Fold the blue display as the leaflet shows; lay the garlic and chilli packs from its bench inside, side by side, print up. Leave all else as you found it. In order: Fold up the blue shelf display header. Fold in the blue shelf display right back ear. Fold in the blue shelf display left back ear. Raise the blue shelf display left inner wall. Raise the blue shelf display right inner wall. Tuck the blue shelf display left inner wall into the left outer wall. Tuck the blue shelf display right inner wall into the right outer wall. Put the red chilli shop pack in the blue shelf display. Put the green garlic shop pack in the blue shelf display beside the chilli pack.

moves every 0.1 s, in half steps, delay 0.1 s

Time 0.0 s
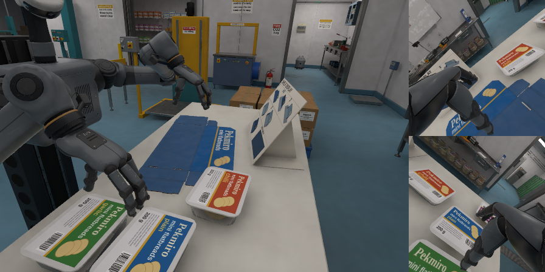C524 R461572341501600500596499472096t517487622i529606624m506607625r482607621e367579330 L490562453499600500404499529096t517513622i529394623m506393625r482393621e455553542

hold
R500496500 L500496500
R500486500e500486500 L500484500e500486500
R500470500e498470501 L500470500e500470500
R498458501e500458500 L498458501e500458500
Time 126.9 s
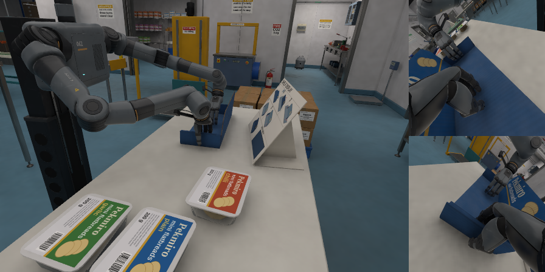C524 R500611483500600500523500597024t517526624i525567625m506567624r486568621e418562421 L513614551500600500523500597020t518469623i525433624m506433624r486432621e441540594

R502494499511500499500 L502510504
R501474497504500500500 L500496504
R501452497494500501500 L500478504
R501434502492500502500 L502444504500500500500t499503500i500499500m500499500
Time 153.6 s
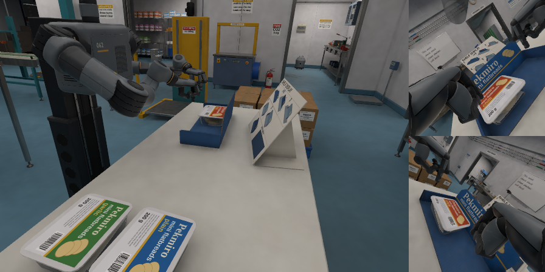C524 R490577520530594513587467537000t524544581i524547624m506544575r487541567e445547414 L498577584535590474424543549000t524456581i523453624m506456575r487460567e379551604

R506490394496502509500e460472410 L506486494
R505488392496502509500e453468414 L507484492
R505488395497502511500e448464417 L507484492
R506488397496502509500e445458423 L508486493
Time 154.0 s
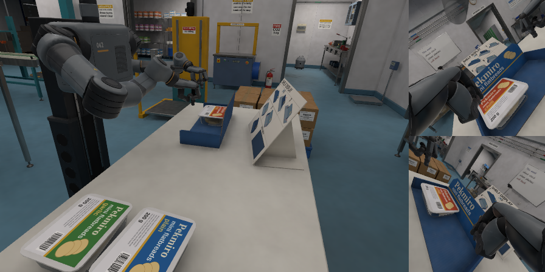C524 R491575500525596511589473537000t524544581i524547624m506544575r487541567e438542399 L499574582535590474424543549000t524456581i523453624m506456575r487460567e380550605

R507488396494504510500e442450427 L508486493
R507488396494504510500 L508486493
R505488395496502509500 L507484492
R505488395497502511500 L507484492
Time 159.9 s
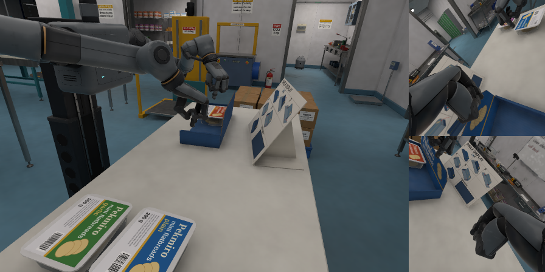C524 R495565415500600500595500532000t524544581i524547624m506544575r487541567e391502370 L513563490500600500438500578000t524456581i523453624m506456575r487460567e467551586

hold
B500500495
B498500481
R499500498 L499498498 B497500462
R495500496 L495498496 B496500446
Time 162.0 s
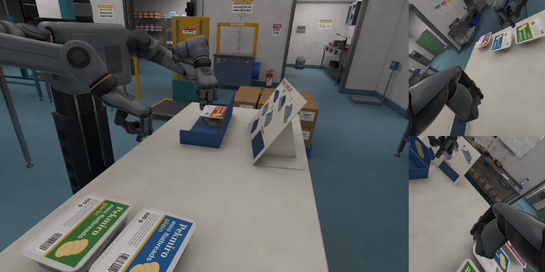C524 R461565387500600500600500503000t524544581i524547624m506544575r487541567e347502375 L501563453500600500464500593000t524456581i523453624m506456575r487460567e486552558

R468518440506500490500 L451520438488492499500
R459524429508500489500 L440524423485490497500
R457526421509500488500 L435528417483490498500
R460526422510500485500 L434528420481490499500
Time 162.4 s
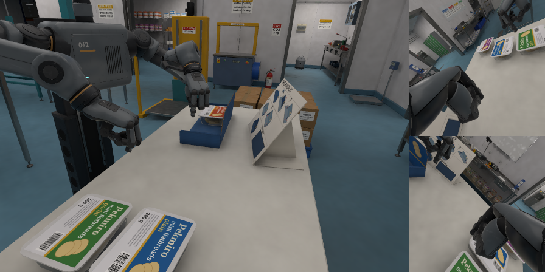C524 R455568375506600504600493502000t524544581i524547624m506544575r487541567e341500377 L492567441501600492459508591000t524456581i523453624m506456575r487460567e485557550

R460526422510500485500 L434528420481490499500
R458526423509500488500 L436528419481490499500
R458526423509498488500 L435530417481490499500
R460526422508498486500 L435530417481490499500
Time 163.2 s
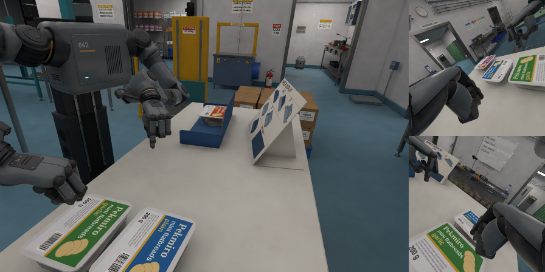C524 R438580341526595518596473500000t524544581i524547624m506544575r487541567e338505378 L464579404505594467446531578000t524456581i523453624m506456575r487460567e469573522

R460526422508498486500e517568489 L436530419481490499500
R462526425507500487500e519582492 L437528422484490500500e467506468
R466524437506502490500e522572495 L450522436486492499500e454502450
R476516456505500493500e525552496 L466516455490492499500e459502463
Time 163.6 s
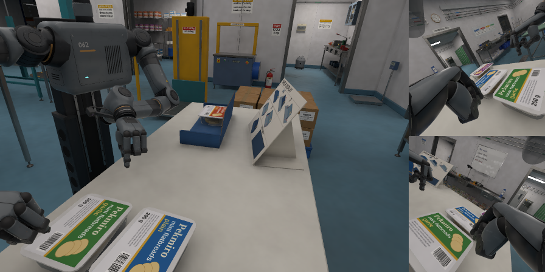C524 R428586323537590525593462498000t524544581i524547624m506544575r487541567e343522375 L449586384510588454440542569000t524456581i523453624m506456575r487460567e457574506

R489506479e517530498 L481508478494496501500
R497500495e504508500
hold
R501498502
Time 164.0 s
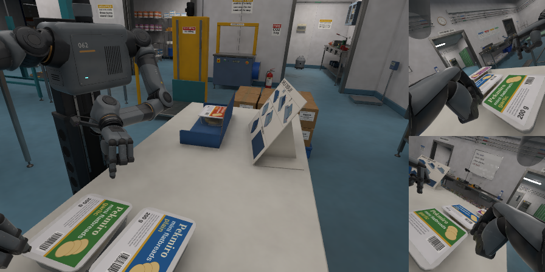C524 R426587319539588527592460498000t524544581i524547624m506544575r487541567e345526375 L445587380511587451439544565000t524456581i523453624m506456575r487460567e454574503

L503502501
hold
L500500500
R502500499
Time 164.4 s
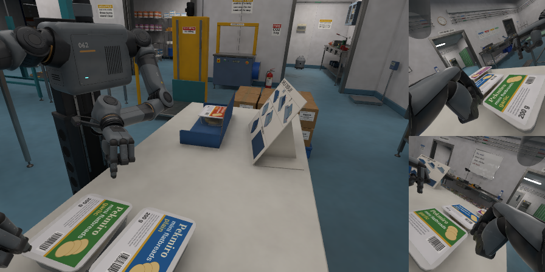C524 R426587319539588526592460498000t524544581i524547624m506544575r487541567e345526375 L445588380511587451439544565000t524456581i523453624m506456575r487460567e454574503

hold
hold
hold
R496518502500502500500 L501518502
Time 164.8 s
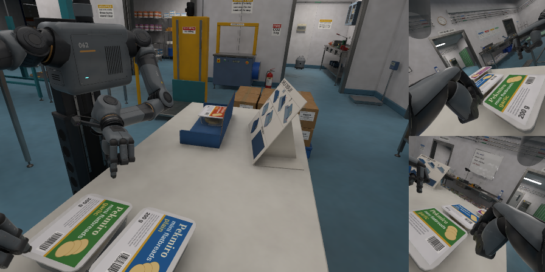C524 R426587319539588526592460498000t524544581i524547624m506544575r487541567e345526375 L445587380511587451439544565000t524456581i523453624m506456575r487460567e454574503

R493538504e498530505 L500540504
R492558507502502499500e501548511 L498560505502502499500
R491568505502504499500e507556510 L497568504
R495570503e512556514 L498570501500502500500
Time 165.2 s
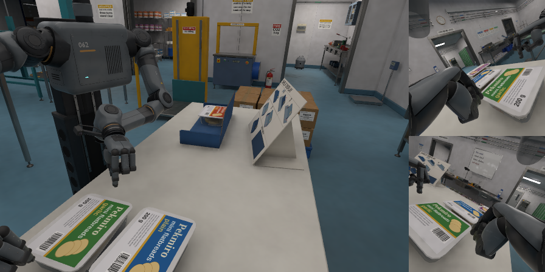C524 R425599319540588526592460496000t524544581i524547624m506544575r487541567e346535377 L445599381511587452439544566000t524456581i523453624m506456575r487460567e453576506

R500562504e517552514 L496562497
R504544512 L494544489
R506526519 L492526481e498490480
R505510522 L492510477e505482472
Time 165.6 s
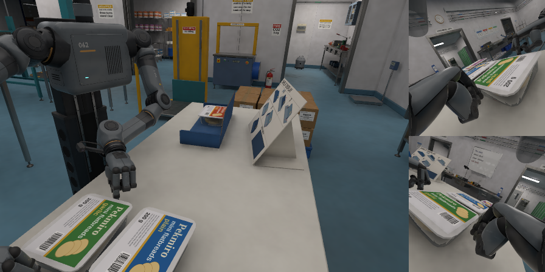C524 R425609322540588526592460495000t524544581i524547624m506544575r487541567e347542379 L444609378510587452440544566000t524456581i523453624m506456575r487460567e451576504

R505504522 L492500477e504482473
R506498515 L494498485e502490483
Li500497501
hold
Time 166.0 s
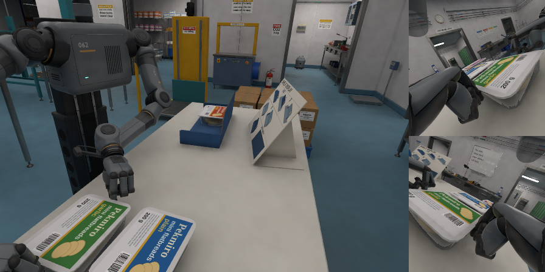C524 R425609323540588525592460494000t524544580i523543622m506544575r487541567e345542379 L444610376511587452439544566000t524457581i523458622m506456575r487460567e452574501

Ri500505502
R507498512i500506502 L492494493i501493503
R507484512 L492478493i501491504e509488488
R508464511 L493456492i501490504e524478485
R509440513i500506503 L494432494i501490504e524476485
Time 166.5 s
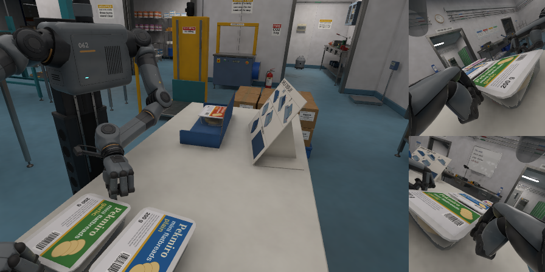C524 R425606323540588526592460494000t524544581i523542621m506544575r487541567e343540379 L444607376511587451439544566000t524457581i523458622m506456575r487460567e455572500

R513422516e465468503 L498416496i501489504e519480490
R528416521i501507503 L511412503e523484497
R545422528i501507503 L528418510i501490503e530486504
R564436534i501508503 L549432515e536486512
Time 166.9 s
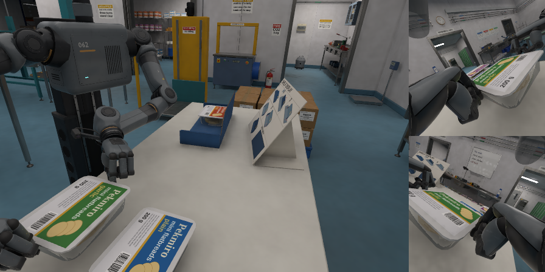C524 R427593324540588526592460494000t524544581i523543622m506544575r487541567e338534379 L446593377510587451439544566000t524457581i523455623m506456575r487460567e459570501

R578448539i501508503 L563444520e539484522
R583454544i501509503 L570452524i501491503e539484526
R583456544 L568452525e539484526
R580458543 L565452524e529490525
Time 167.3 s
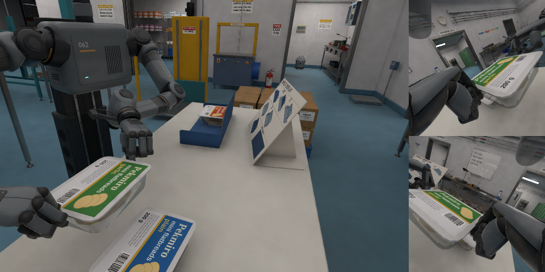C524 R443580330540588526592460494000t524544581i523546624m506544575r487541567e341529377 L462581383510587451439544566000t524457581i523453624m506456575r487460567e470566509

R580456543 L566452521e525490525
R581456545498498501500 L567456523e529484525
R581458545i501508502 L568456525e534478525
R584456546 L570454524e534474525
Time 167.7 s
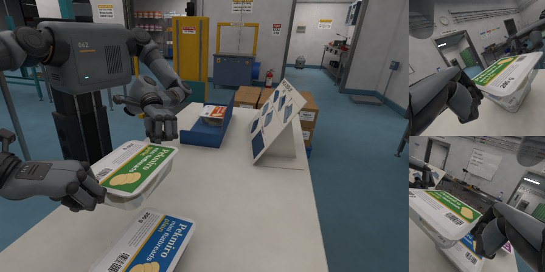C524 R458571336540588526592460495000t524544581i523547624m506544575r487541567e348527374 L477572390510587451439544566000t524456581i523453624m506456575r487460567e477564516

R584456546 L570452524e533472523
R580456543 L565454524e530472522
R573460542i501508502 L560458522e529472521
R560466536 L547464515
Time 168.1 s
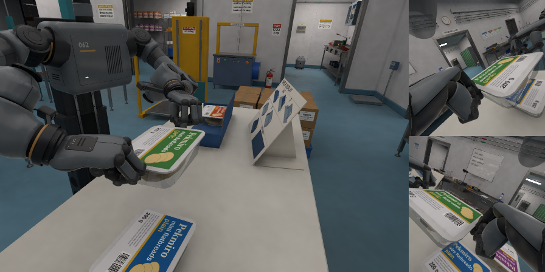C524 R473563342539588526592461495000t524544581i524548624m506544575r487541567e355526373 L491564395510587451439544566000t524456581i523453624m506456575r487460567e482560521

R546476530 L530474509
R526486522 L512484501
hold
R505498513
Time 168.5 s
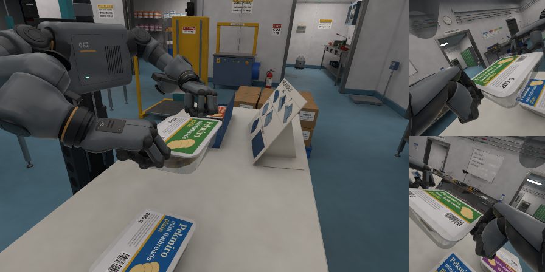C524 R481558346540588526592460495000t524544581i524548624m506544575r487541567e361525372 L500559399510587451439544566000t524456581i524453624m506456575r487460567e485556524

hold
Li501492502 B499500501
L493496495 B493500504
B481500509
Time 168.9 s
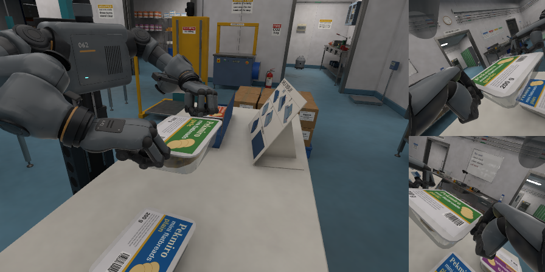C524 R481558345540588526592460495000t524544581i524548624m506544575r487541567e361525372 L500559399510587451439544566000t524456581i524452624m506456575r487460567e485556524

B466500516
B454499522
R494488526 L481488506 B446499527
B441498528
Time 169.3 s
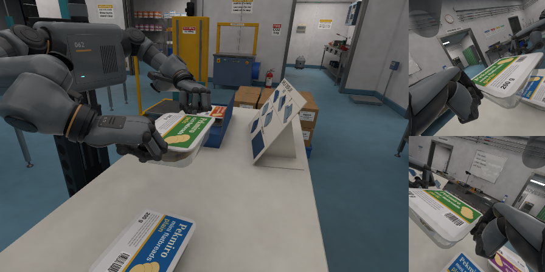C524 R478559356538588528592461498000t524544581i524548624m506544575r487541567e355525379 L494559410512587452436544564000t524457581i524452624m506456575r487460567e473556536

Li501491503 B439498528
B441498526
Ri501507502 B446499522
Li501492502 B455499518
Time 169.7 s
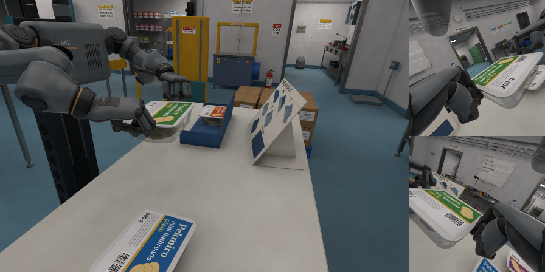C524 R465558382536588531591460507000t524544581i524548624m506544575r487541567e341525394 L477559438517587453431544557000t524456581i524452624m506456575r487460567e443556562

R504498512 L492496489i501493502 B467499514
B481500508
hold
hold
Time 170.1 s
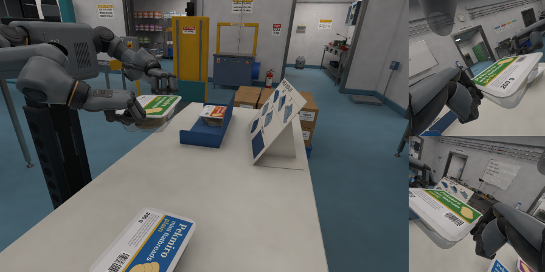C524 R458557393535588532591460510000t524544581i524548624m506544575r487541567e336525398 L468558448519586453429545554000t524457581i524453624m506456575r487460567e433556569

hold
hold
hold
hold
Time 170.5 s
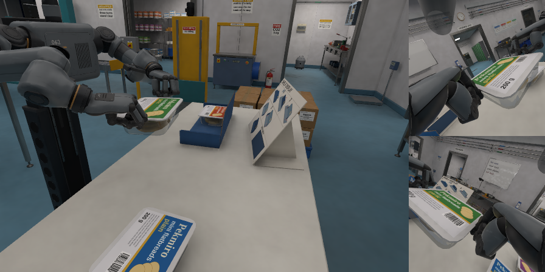C524 R460559391535588532591460510000t524544581i524548624m506544575r487541567e336525398 L469559447518587454429544555000t524457581i524453624m506456575r487460567e433556568

R503498514
hold
hold
Ri501506502
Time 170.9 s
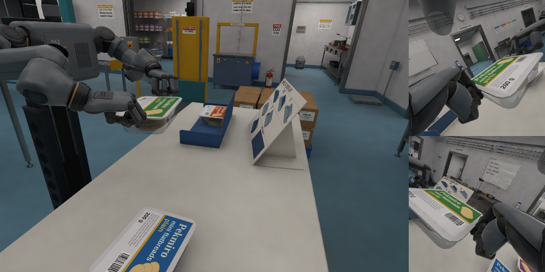C524 R459558391535588532591460510000t524544581i524548624m506544575r487541567e336525398 L469559447518587454429544555000t524457581i524453624m506456575r487460567e433556568

R501498522 L492498502
R505504538 L495502516
R508510557498500501500i500505502 L500508534
R508516578 L502514554500504500500
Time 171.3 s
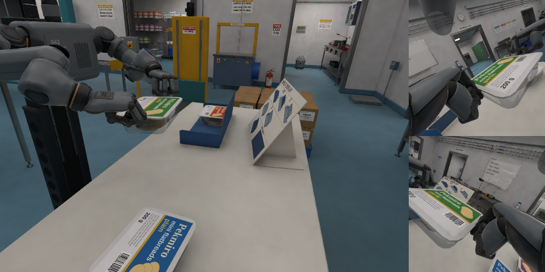C524 R459559393535588532591460510000t524544581i524548624m506544575r487541567e335525398 L469559449519587454429544555000t524457581i523453624m506456575r487460567e433557571

R509518593500500500500 L503518569
R509520600500500500500 L505520577e486498578
R509522600499502498500 L505522577502504499500
R510524599 L507522576
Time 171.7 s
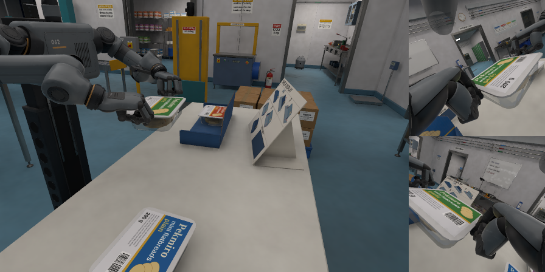C524 R461563411535588532591460509000t524544581i523546623m506544575r487541567e333524397 L471564466518586453430545555000t524457581i524453624m506456575r487460567e429558591

R510522599500500500500 L507522576502504499500
R510520599500500500500 L505522577
R509520600 L505522577503504501500
R508520598499500498500 L504520575
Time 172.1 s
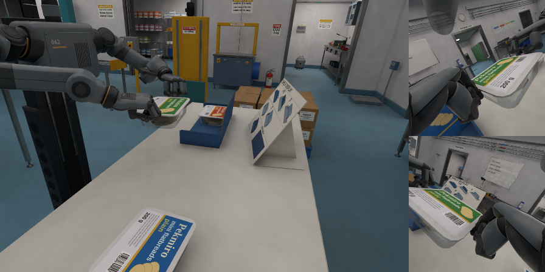C524 R463569429536588531592460507000t524544581i523547624m506544575r487541567e336528398 L474569484517587453431545557000t524457581i524453624m506456575r487460567e421555608

R510520599499502498500 L504520575500504500500i501492502e467464570
R510520599 L504522575
R509518600 L505520577502504499500
R508518598499502498500 L505520577
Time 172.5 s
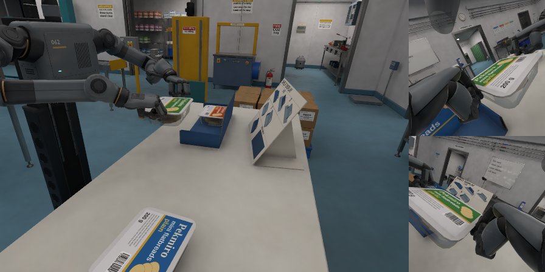C524 R464574448536588530592460506000t524544581i523547624m506544575r487541567e340543403 L476574502516586452431544557000t524457581i523453624m506456575r487460567e413546623

R508520598 L506520574502504499500i501491503
R509520597 L506522574
R509520597500500500500 L506520574502504499500
R509520600 L504520575i501492502
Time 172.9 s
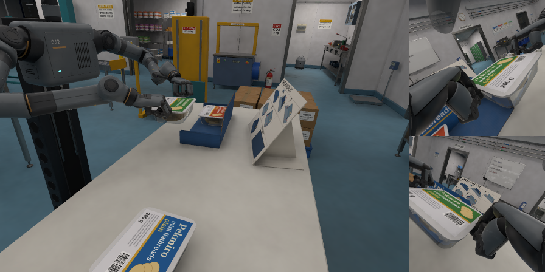C524 R466579466537588530592460505000t524544581i523547624m506544575r487541567e346557413 L478579520516587453432544559000t524456581i524452624m506456575r487460567e405536633

R508520598500502500500i500505502e536548553 L503520573500504500500
R507520596 L504520571500504500500i501493502
R506516586499500498500 L504516562502504499500
R506512570 L502512546
